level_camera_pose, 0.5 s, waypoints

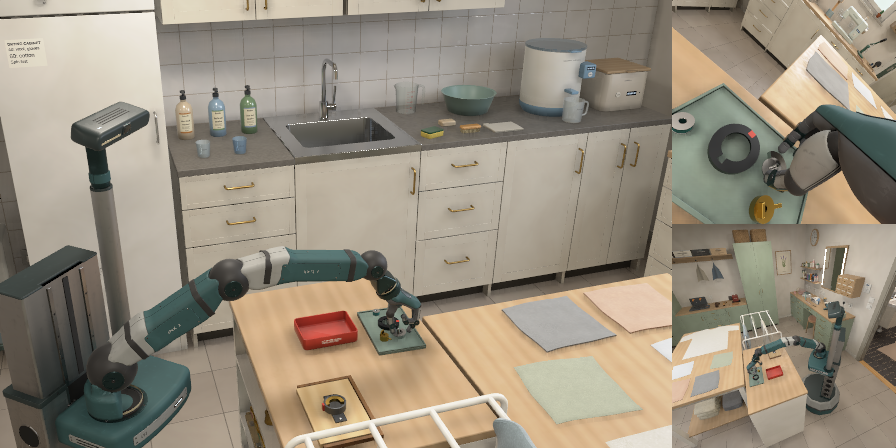R 178 1078 1641, -9 100 0, 96 9 27, 17, tips 15 24 124, 15 69 125, 6 44 75. Base. Camera 1104, 0 42 91, 100 0 0
R545770660491600500596509527017t500500500i500500500m500500500 B500500500

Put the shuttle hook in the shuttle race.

R545769660491600500596509527008t500506500i500494500m500500497
